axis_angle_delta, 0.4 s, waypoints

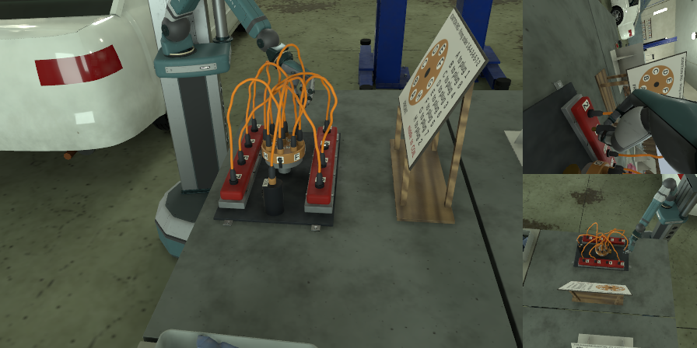R 561 465 1006, 56 -6 -83, 20 98 7, 3, tips 14 34 124, 16 59 125, 7 45 63. Base. Camera 1983 341 1660, -84 -2 -55, 2 100 -7

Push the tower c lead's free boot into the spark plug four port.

position: 8.6 0.4 -1.3; rotation: -0.61 -0.79 0.00 5.1; gripper: 0.0; thumb: 0.4 3.1 -1.5; index: 0.6 -3.2 -1.7; middle: 0.0 0.0 0.0
base: 0.0 0.0 0.0
